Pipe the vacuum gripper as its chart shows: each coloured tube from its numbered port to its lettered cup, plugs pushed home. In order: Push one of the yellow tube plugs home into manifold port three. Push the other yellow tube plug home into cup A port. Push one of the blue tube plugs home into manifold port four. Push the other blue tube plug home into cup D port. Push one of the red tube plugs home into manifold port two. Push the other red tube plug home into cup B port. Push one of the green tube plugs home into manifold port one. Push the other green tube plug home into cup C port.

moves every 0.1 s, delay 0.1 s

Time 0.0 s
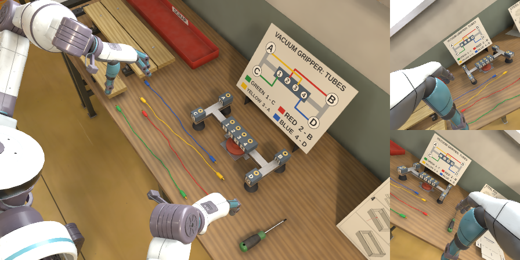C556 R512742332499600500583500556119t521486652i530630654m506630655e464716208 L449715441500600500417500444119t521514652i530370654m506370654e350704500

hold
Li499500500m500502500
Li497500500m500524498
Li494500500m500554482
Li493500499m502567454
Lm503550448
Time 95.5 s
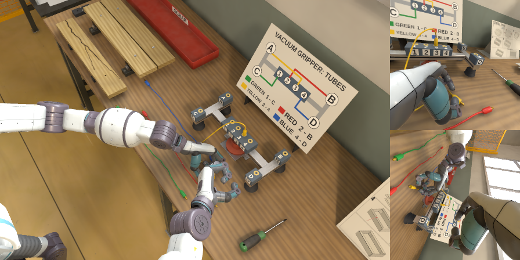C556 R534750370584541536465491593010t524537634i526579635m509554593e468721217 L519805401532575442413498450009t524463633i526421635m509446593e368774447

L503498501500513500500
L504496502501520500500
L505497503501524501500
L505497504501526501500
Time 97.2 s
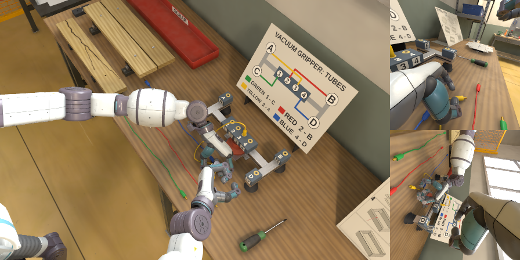C556 R534750370584541536465491593010t524537634i526579635m509554593e468721217 L522805402481577439404498528009t524463633i526421635m509446593e396753446

L496504494
L496504493500501500500
L497505494
L499507496
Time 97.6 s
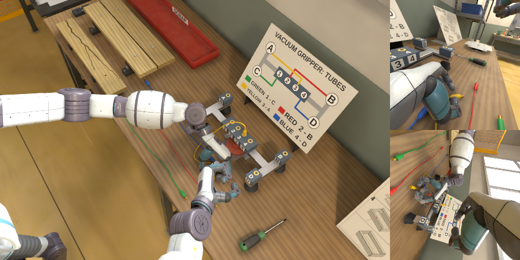C556 R534750370584541536465491593010t524537634i526579635m509554593e468721217 L520806399481577440404498528009t524463633i526421635m509446593e394754446

L500508499
L500506500
L500504500
L500504500
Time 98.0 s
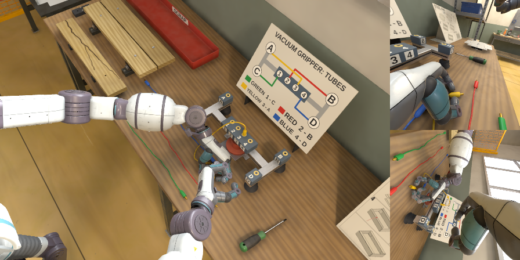C556 R534750370584541536465491593010t524537634i526579635m509554593e468721217 L520809399480577439404498528009t524463633i526421635m509446593e394756445

L500504500
L500505500
hold
hold
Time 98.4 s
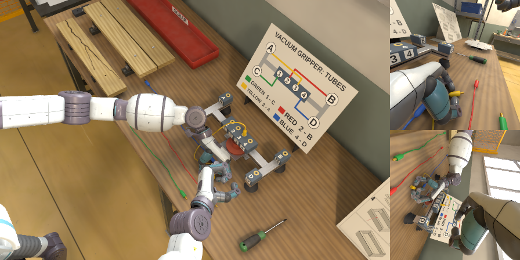C556 R534750370584541536465491593010t524537634i526579635m509554593e468721217 L520810399481577439404498528009t525463633i527421635m509446593e395756444

Lt499497501i500503501
Lt499496501i500504501
Li500504500
Lt499496500i500505500
L499504500i500505500
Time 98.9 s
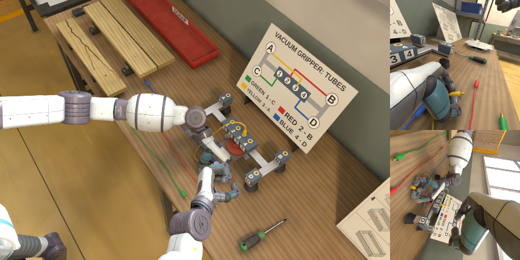C556 R534750370584541536465491593010t524537634i526579635m509554593e468721217 L520810399481577439404498528005t525460633i527424635m509446593e395756444

hold
Lt499502500i500500501
Lt499498499i500502499m500500499
Lt499496498i501504498m500500496
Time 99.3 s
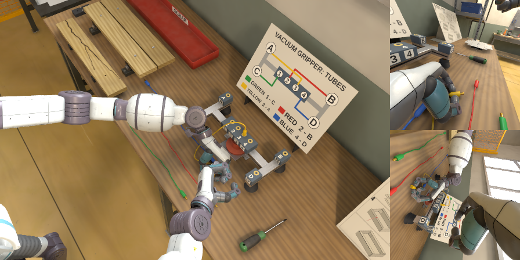C556 R534750370584541536465491593010t524537634i526579635m509554593e468721217 L520810399481577440404498528002t525459633i527428635m509446593e395756444

Lt499494498i501506498
Lm500500496
Li501505498m500500496
Lt500494498i501505498m500500496
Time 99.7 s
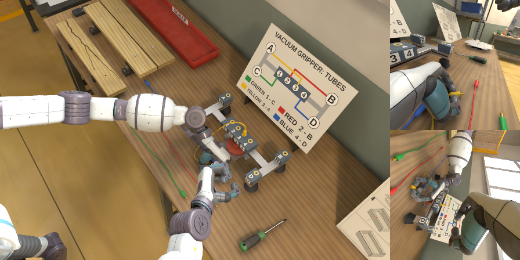C556 R534750370584541536465491593010t524537634i526579635m509554593e468721217 L520810399481577440404498528000t525458633i527429635m509446589e395756444

hold
Lt499494498m500500496
Lt499490496i501509496m500500496
L500505500t500485494i502514493
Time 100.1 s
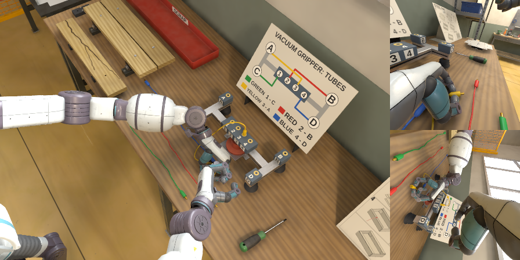C556 R534750370584541536465491593010t524537634i526579635m509554593e468721217 L520810399481577440404498528000t526458633i528430635m509446584e395756444

Lt501484493m500499497
hold
Lm500499498
hold
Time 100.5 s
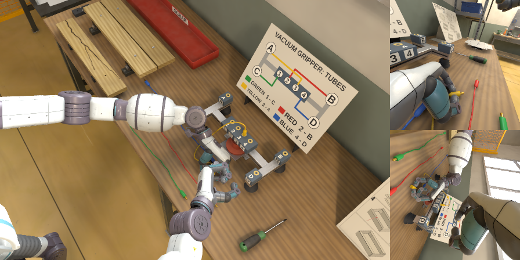C556 R534750370584541536465491593010t524537634i526579635m509554593e468721217 L520810399481577440404498528000t526458633i527430634m509445580e395756444

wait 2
L500499500
L500493500
L500484500
L500477500t500488494i502511494m500499499
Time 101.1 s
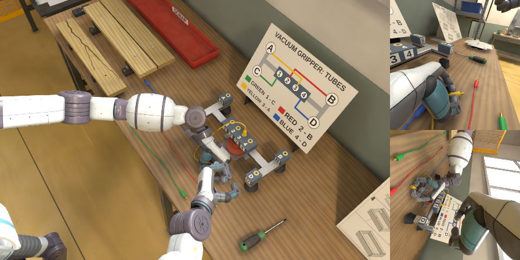C556 R534750370584541536465491593010t524537634i526579635m509554593e468721217 L520809398480577440404498528000t525457633i527430635m509444579e394756445

L500479499t500492497i502507497m500499498
L500486498t500493497i501506497m500500499
L500493499
hold
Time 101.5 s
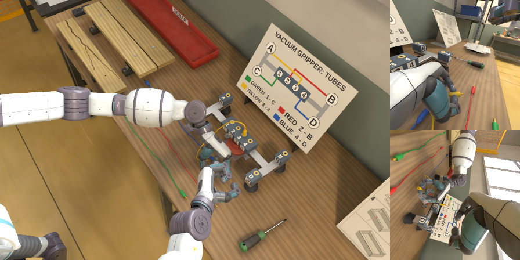C556 R534750370584541536465491593010t524537634i526579635m509554593e468721217 L520800398481577440404498528000t525458633i528430635m509444578e394754448

hold
hold
hold
hold
L500501500
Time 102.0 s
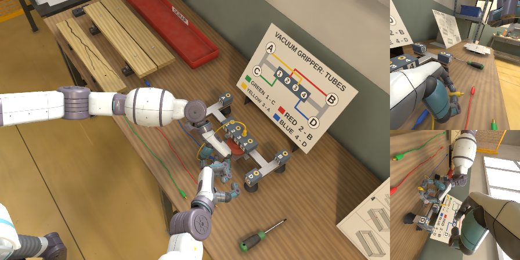C556 R534750370584541536465491593010t524537634i526579635m509554593e468721217 L520800398481577440404498528000t525458633i527430635m509444578e394753448

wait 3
L500504500
L500509500
L500514500
L500517500
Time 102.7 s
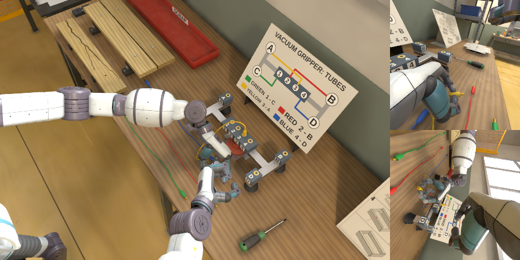C556 R534750370584541536465491593010t524537634i526579635m509554593e468721217 L520802398481577440404498528000t525458633i527430635m509444578e394754447

L500515500
L500511500t501493497
L500506500t501495497i501504498
Lt501496498
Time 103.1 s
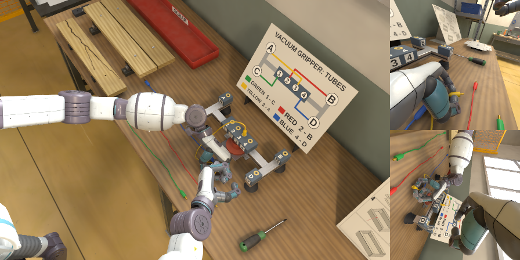C556 R534750370584541536465491593010t524537634i526579635m509554593e468721217 L520807398480577439404498528000t525458633i527430635m509444578e394756445

Li500503499m500500501
Lm500500502
Lt500497499
Lm500501502
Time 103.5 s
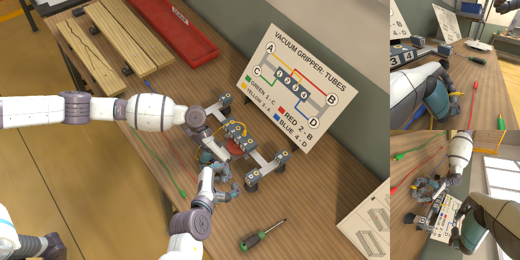C556 R534750370584541536465491593010t524537634i526579635m509554593e468721217 L520808398481577439404498528001t525458633i527429636m509444579e394756444

Lt500496498m500501503
Lt500494497i501506497m500500502
Lt501492496i501507496m500499500
Li501508496m500499498
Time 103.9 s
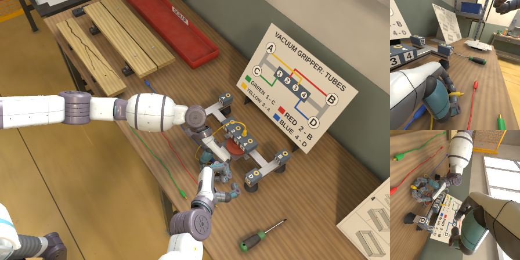C556 R534750370584541536465491593010t524537634i526579635m509554593e468721217 L520808398481577440404498528000t525458633i527429636m509445582e394756444

hold
Lt501492497m500500498
hold
hold
L500503500t501493497i501506497
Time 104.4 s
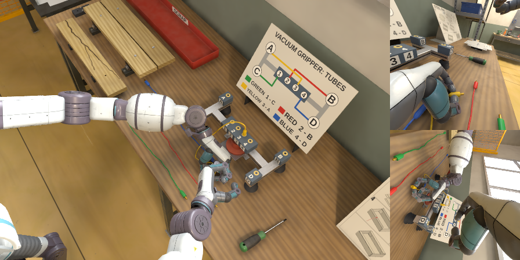C556 R534750370584541536465491593010t524537634i526579635m509554593e468721217 L520808398481577440404498528000t525458633i527430635m509444579e394756444

L500505500t501495498i501504498
L500505500t500498499i500502499
L500503500t500501500i500499500
L500504500
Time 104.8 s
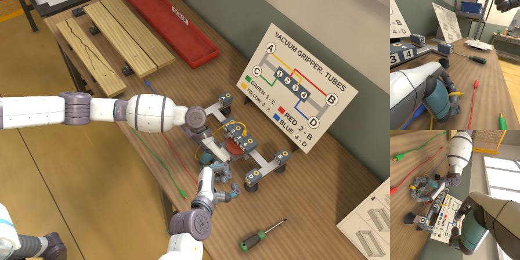C556 R534750370584541536465491593010t524537634i526579635m509554593e468721217 L520810398481577439404498528001t525458633i527429636m509444579e395757444

L500505500t500501500i500499500
L499506500t500501500i500499500e500499502
L499506500t499504500i499496500
Lt499505501i499495501
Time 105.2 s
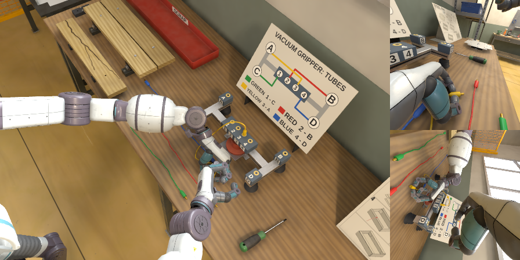C556 R534750370584541536465491593010t524537634i526579635m509554593e468721217 L520810398481577439404498528002t526459633i527429635m509444579e395756444

L500506501t498500501i499499501m500501514
Lt499496500i500502500m500502512
Lt499494499i501504499m500501506
Lt499492498i501506498m500500496
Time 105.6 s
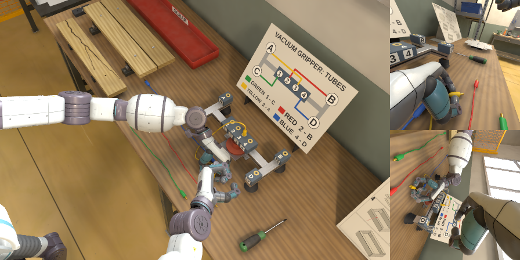C556 R534750369584541536465491593010t524537634i526579635m509554593e468721217 L520810398481577439404498528002t526460633i527428634m509446589e395756444

L499506500t499492498i501507498m500500496
Lt499491497m500500496
Lt499492497m500500496
Lt499492497i501507497
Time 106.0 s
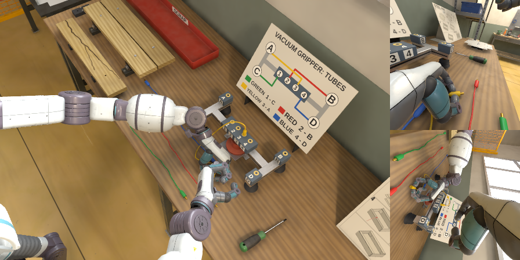C556 R534750370584541536465491593010t524537634i526579635m509554593e468721217 L520810398481577440404498528000t526458632i527429634m509446585e395756444

Lm500500496
L499505500t499491497i501508497m500499497
L500500500t499490496i501509496
L500494500m500499498
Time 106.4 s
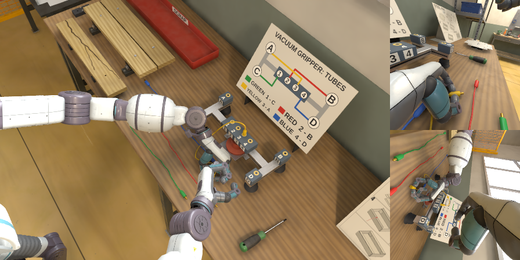C556 R534750370584541536465491593010t524537634i526579635m509554593e468721217 L520810398481577440404498528000t526457632i527429634m509446580e395756444

L500484499t500489496i502510496m500499499
L500477500t500493497i501507498m500499499
L500479500t500496498i501504499
L500486499
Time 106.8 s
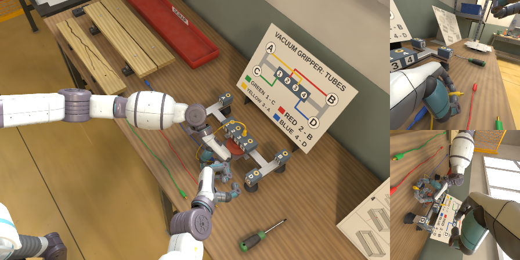C556 R534750370584541536465491593010t524537634i526579635m509554593e468721217 L520804398481577440404498528000t525457633i527430635m509444579e394754447

L500493499
hold
L500500500
hold
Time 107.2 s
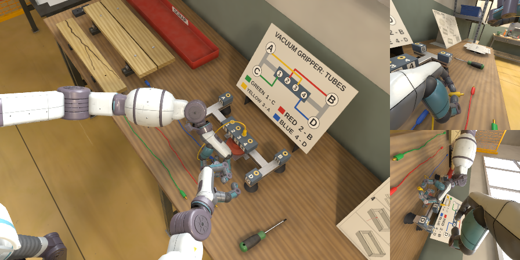C556 R534750370584541536465491593010t524537634i526579635m509554593e468721217 L520800398481577440404498528001t525458633i528429635m509444579e394753448

L500498500t501494497
L500492499501501499500t501493497i501506497
L498483499503501498500
L491472498505501495500t501492497i501507497
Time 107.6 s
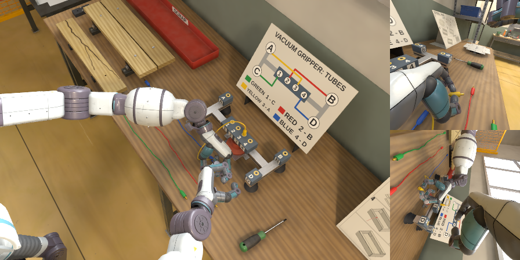C556 R534750370584541536465491593010t524537634i526579635m509554593e468721217 L520799398481578440404498529001t525458633i528429635m509444579e394753448

L481465496507502493500t501491496e480492527
L465465491509504491500e469492533
L452467488510505490500t501489495i501509495e460494535
L446469490511505489500t502488495i502510495
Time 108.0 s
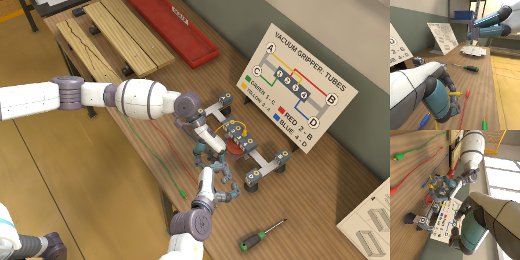C556 R534750370584541536465491593010t524537634i526579635m509554593e468721217 L513785396487585450405505532000t525457633i528429635m509444579e386750459

L446469495512505488500t502486494i502512494
L450469509513505488500t502485493i502513493
L456470523513506488500t502484492i502515492
L466473538512506488500
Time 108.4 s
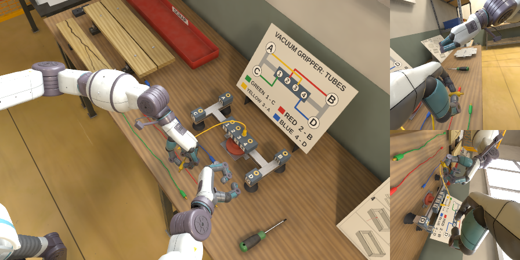C556 R534750370584541536464491593010t524537634i526579635m509554593e468721217 L490772396501595467410515540000t525457634i527430635m509444579e367746473

L474476548512506489500e459478527
L481479553512505489500e462476524
L488479554512505489500
L502479553513505488500
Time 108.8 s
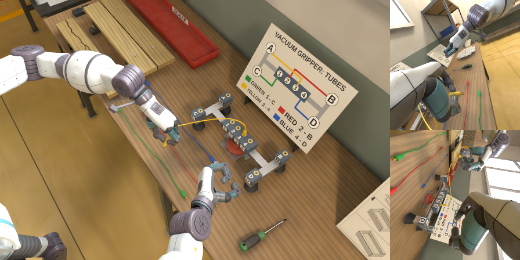C556 R534750370584541536464491593010t524537634i526579635m509554593e468721217 L479761415517597485417523550000t525457634i527430635m509444579e349737485

L516478550513505488500t502488493i502511494
L531481543513505488500t501492496i501507497m500500499
L541483537513505488500t501491495i501508496
L546485533513504488500t502489495i502509495
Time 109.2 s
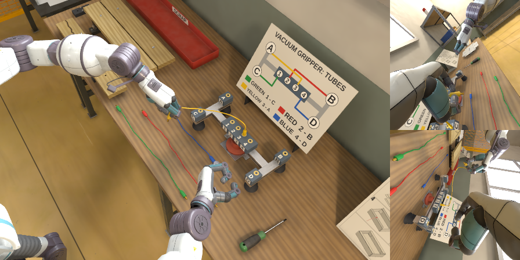C556 R534750370584541536465491593010t524537634i526579635m509554593e468721217 L485752437534594501426527561000t525457634i527430635m509444578e345731488

L547488531512504489500t502487494i502511494e528494495
L549492530512504488500t502486493i502512493m500500501e529495493
L550497529513504488500t502484492i503514493e530499491
L551504528513504488500i503514492e531504488
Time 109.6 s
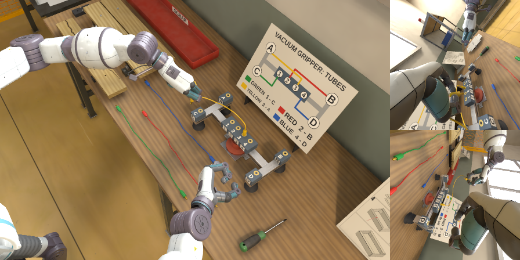C556 R534750370584541536465491593010t524537634i526579635m509554593e468721217 L506746451550585514435527571000t526457634i527430635m509444578e356729486

L553509527512504488500e533507485
L553510526512504487500t502484491e534507482
L550513526512504487500
L538521530512503488500
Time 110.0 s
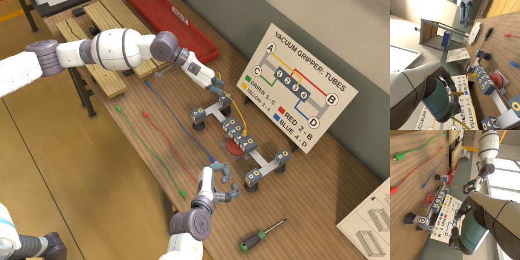C556 R534750370584541536465491593010t524537634i526579635m509554593e468721217 L529748464565572524444524580000t526457634i529430635m509444579e371731480

L523530534511502489500
L508535534509502491500
L498536529507502493500
L496534518t500485492i501514492
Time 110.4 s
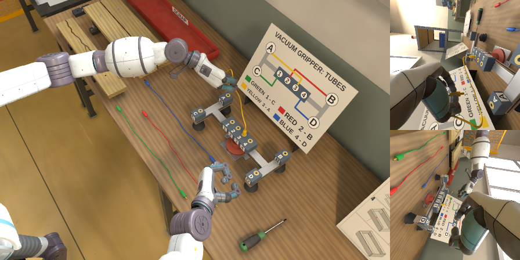C556 R534750370584541536465491593010t524537634i526579635m509554593e468721217 L540758477576557530452519586000t526457634i529430635m509444579e378738472

L498529506t501484492
L500521500i503515492
L500517500t501485493i503514493e499505497
L500509500t500489495i501510495m500500499
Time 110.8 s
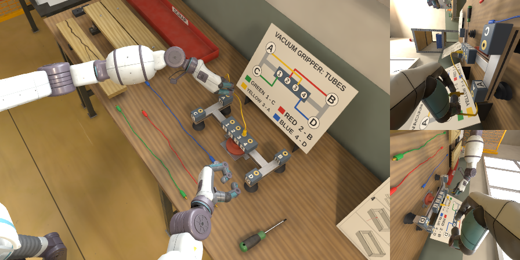C556 R534750370584541536465491593010t524537634i526579635m509554593e468721217 L539770482578554531453518587000t525456634i528430635m509444579e377745468

L500503500t500492496i496507496
hold
hold
Lm500500501
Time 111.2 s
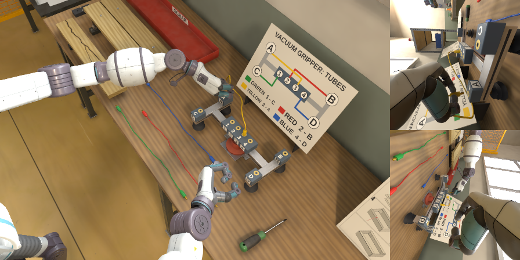C556 R534750370584541536465491593010t524537634i526579635m509554593e468721217 L539772482578554531453518587000t524456634i527430636m509444578e377746468

hold
hold
hold
hold
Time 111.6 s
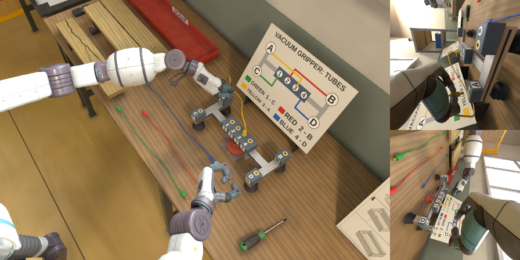C556 R534750370584541536465491593010t524537634i526579635m509554593e468721217 L539772482578554531453518587000t524456634i527430636m509444579e377746468

hold
hold
L500501500501500500500
L500502500504500499500
L499503499506500498500
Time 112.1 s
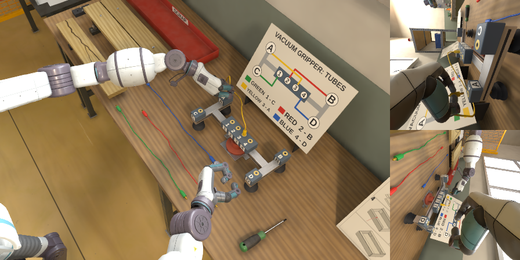C556 R534750370584541536465491593010t524537634i526579635m509554593e468721217 L540773482578553532453517587000t524456634i527430636m509444579e377746468

L499504499508500498500
L499505499508500498500
L499505499
L499506500
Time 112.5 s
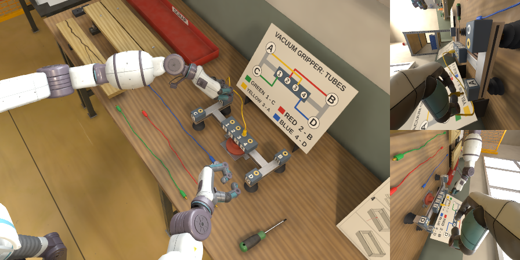C556 R534750370584541536465491593010t524537634i526579635m509554593e468721217 L539774482580547537454509588000t524456634i527430636m509444579e375747468

L500504501
L500505500
hold
L500502500
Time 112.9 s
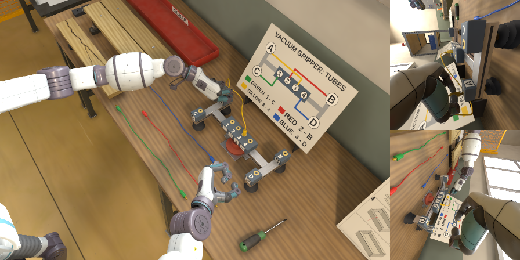C556 R534750370584541536465491593010t524537634i526579635m509554593e468721217 L539776482580547537454509588000t523456634i527430636m509444579e375748468

Lt501491496i502510495
Lt501489495i502511494
L500502500t501487494i502513493
L500505501t502486493i503515492
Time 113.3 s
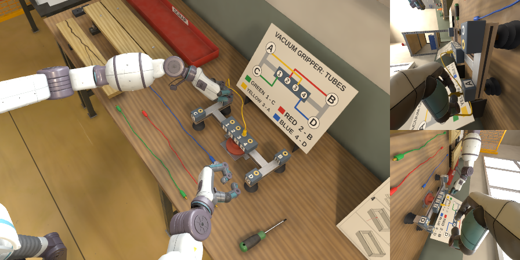C556 R534750370584541536465491593010t524537634i526579635m509554593e468721217 L539776482580547537454509588000t523456634i527430636m509444579e375748467

L501508501t502484492i503516491
L501510501i503516490
L500512502i499516490
L499512502
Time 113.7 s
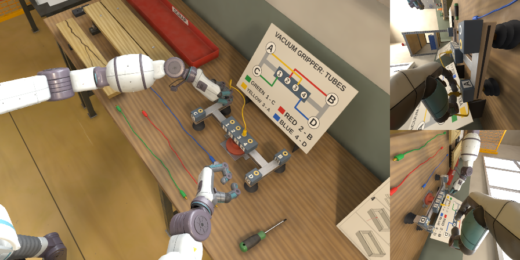C556 R534750369584541536465491593010t524537634i526579635m509554593e468721217 L539778482580547537454509588000t520455633i531429636m509444579e376749466

L500511501
hold
hold
hold
